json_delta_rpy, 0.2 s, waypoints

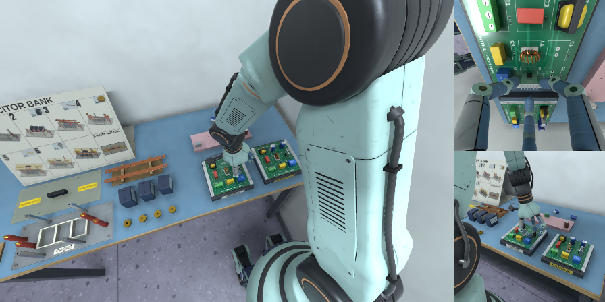R 351 48 865, 2 -22 -98, 88 -45 12, 38, tips 0 -28 146, 23 15 146, -23 13 146. Base. Camera 41 191 1489, 52 -15 -84, -28 -96 0

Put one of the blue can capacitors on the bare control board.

{"arm": {"position": {"x": 0.0, "y": 0.0, "z": 12.0}, "grip": 0.28, "thumb": {"thumb_x": 0.0, "thumb_y": -0.1, "thumb_z": 0.0}, "index": {"index_x": 1.9, "index_y": 0.0, "index_z": 0.0}, "middle": {"middle_x": -1.4, "middle_y": 0.6, "middle_z": 0.5}}}
